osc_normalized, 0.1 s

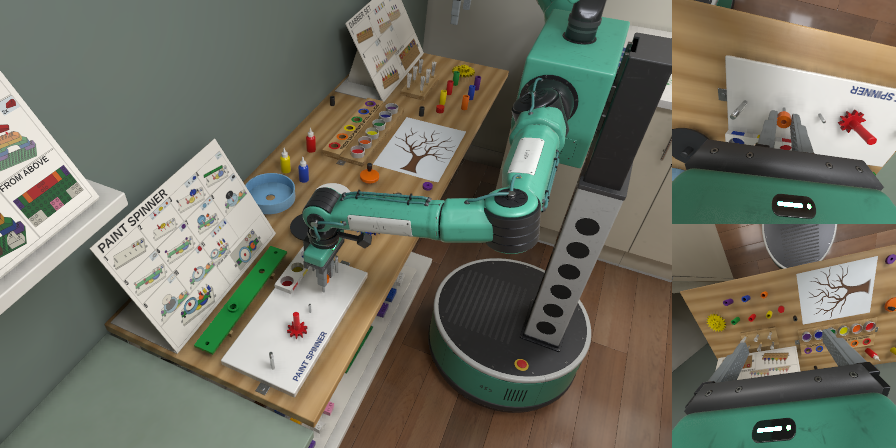R 408 -191 359, 0 0 -100, 0 100 0, 110. L 408 706 73, 0 0 -100, -1 100 0, 20. Base. Camera -9 1470 1050, 33 -65 -68, -89 -45 0

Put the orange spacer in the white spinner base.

[0.000, 0.000, 0.000, 0.000, 0.000, 0.000, -1.00, 0.007, -0.003, -0.022, 0.000, 0.000, 0.000, 1.00, 0.000, 0.000, 0.000]
